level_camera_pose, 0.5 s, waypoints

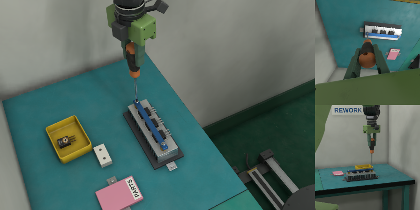R -63 552 612, 0 100 0, 73 0 -68, 31. Base. Camera 769, -1 76 65, 100 1 0
R484638403500600500573500432031 B500500500

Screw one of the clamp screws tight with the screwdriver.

R485639402500600501500501400001
